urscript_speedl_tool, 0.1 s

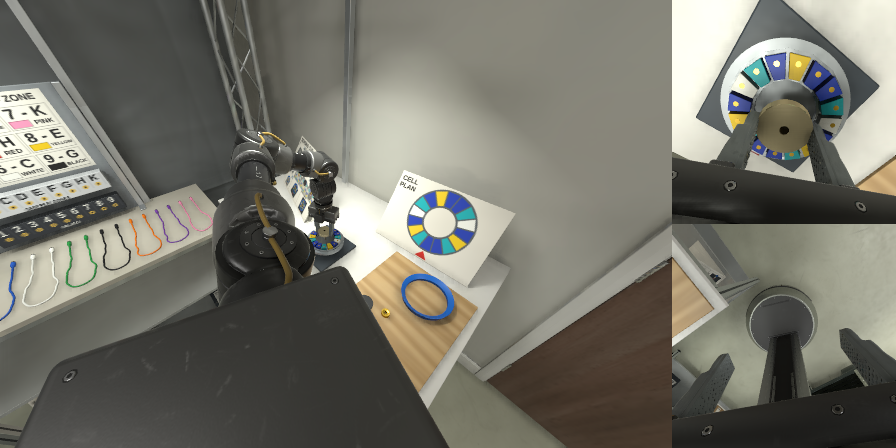R 268 388 -67, 0 100 0, 39 0 -92, 110. L -47 621 670, -1 100 0, 91 1 -41, 50. Base. Head 67 41. Camera 720, 0 66 75, 100 0 0

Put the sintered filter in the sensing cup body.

speedl(in_tool([0.000, 0.000, 0.000, 0.00, 0.00, 0.00]), a=5) # right
rq_move(0) # right
speedl(in_tool([0.002, -0.001, 0.008, 0.00, 0.00, 0.00]), a=5) # left
rq_move(148) # left
set_base([0.000, 0.000, 0.00])
set_head([0.00, 0.00])
